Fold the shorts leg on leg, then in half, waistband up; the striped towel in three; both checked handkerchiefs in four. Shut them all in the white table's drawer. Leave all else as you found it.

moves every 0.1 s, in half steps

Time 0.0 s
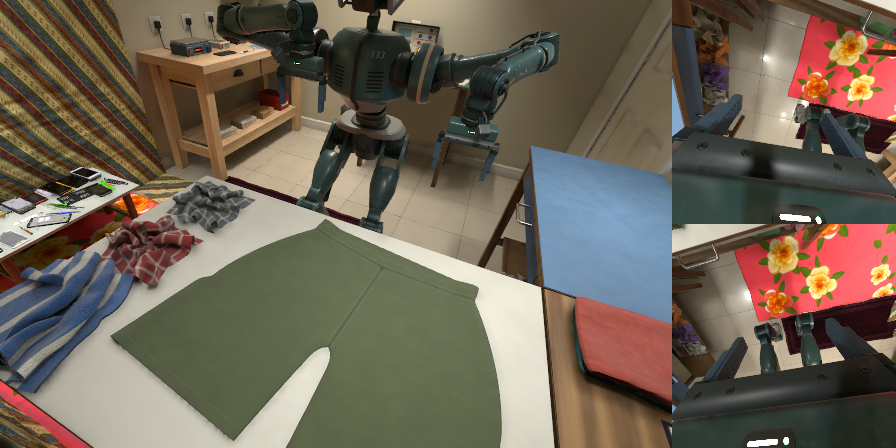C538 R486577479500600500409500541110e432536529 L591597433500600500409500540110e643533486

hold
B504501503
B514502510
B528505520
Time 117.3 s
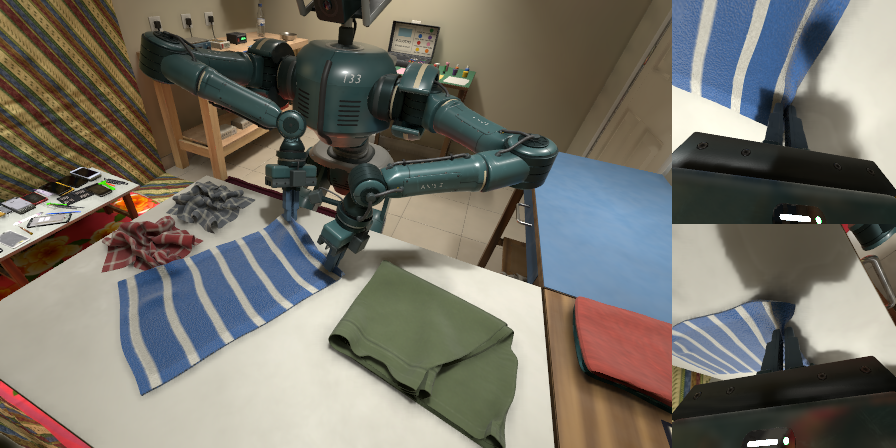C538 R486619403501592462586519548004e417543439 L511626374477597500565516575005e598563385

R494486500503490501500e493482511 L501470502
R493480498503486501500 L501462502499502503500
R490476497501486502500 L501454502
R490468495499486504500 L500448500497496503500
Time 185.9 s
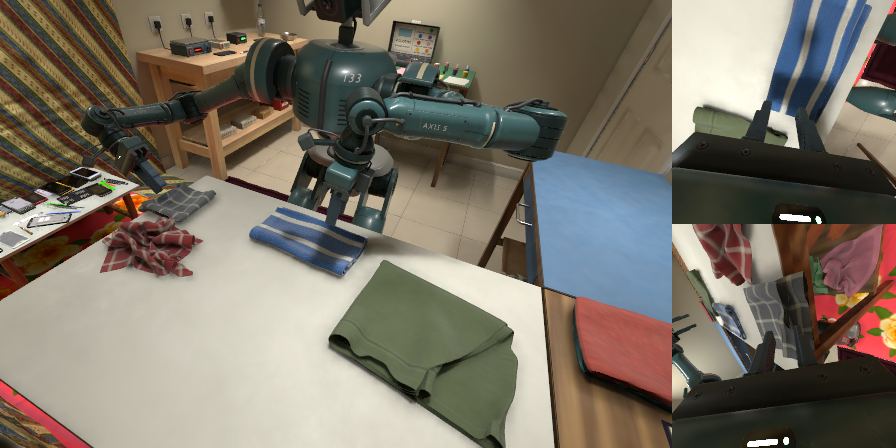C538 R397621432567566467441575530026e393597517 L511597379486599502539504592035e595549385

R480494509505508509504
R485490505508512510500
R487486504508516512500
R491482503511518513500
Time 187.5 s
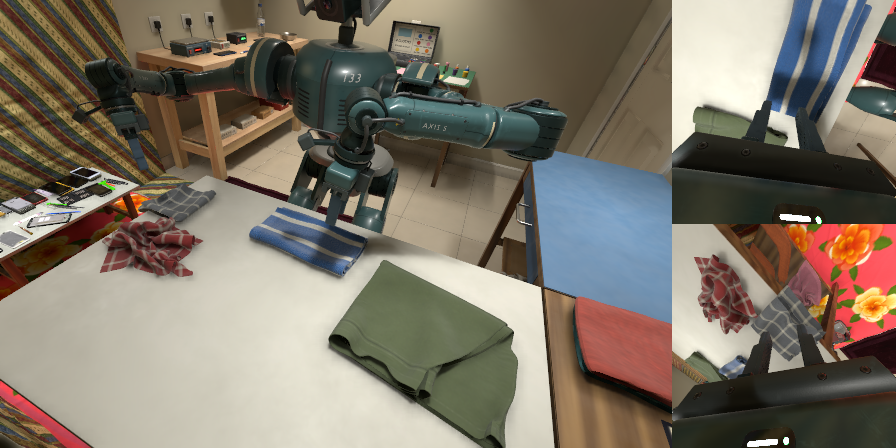C538 R392605430525591468452540578036e386580518 L511597379486599502539504592035e595549385

R514482472514526504500
R515484470514524504500
R514486468514524504500e497508436
R515488470516526503500e497496440
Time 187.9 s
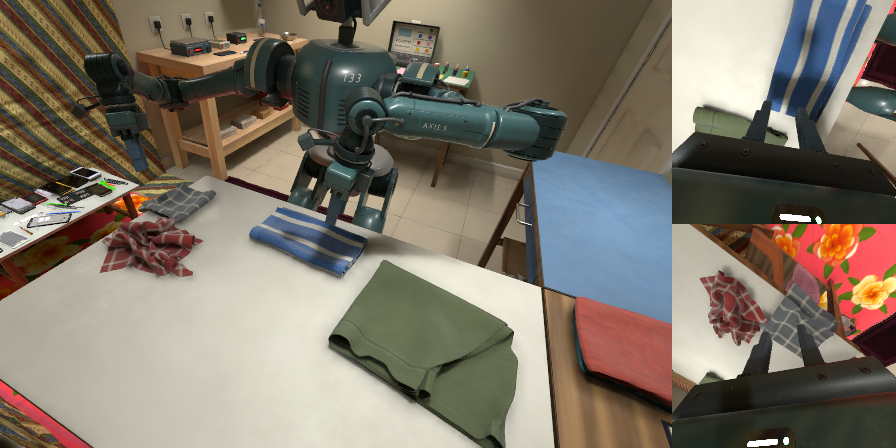C538 R395601423517595475469529590036e386584505 L511597379486599502539504592035e595549385

R515488470516526505500e496488444
R518490471515524506500e497484446
R516494471514524504500e498484452
R514498474513526500500e500484458
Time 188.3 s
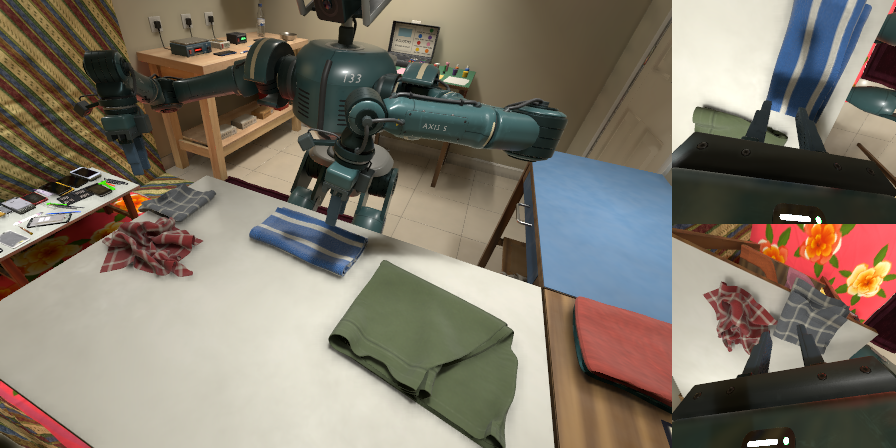C538 R398600417510598483485518597036e385581494 L512597379486599502539504592035e595549385

R513500475510528499500e501486466
R513502477509528497500e500482470
R513502477509528495500e500482475
R515504476507528496500e501482477
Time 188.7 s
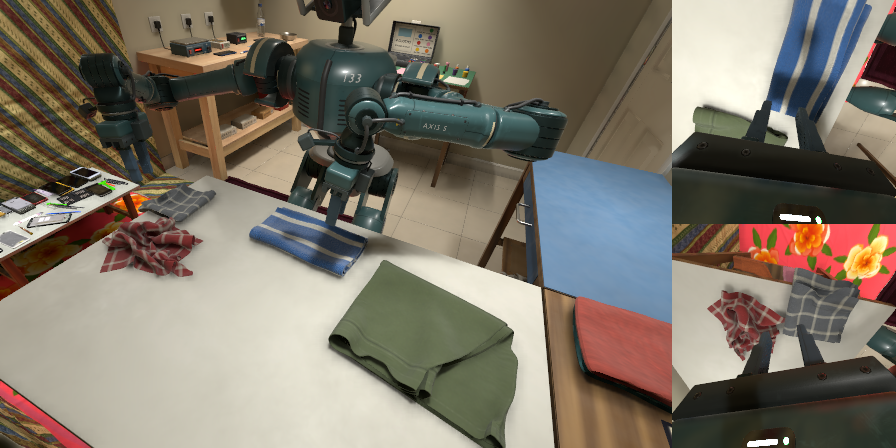C538 R401600412510599488506512599036e385577487 L511598379486599502539504592035e595549385

R515506476507528496500e502482474
R515506476509528495500e502482476
R516508478509526495500e504482473
R514508478507526496500e504484475
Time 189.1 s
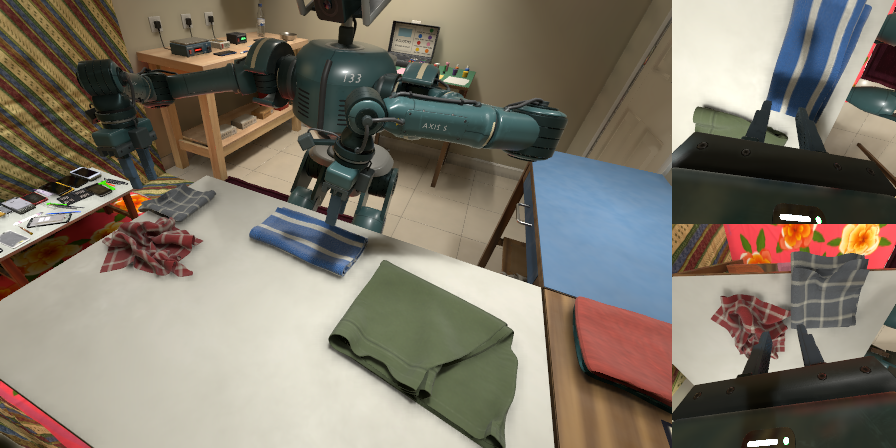C538 R404601408511599491524506597036e386573482 L511597379486599502539504592035e595549385

R513508481507524496500e505490477
R509508484505520496500
R509508489504514499500
R506506492504508499500
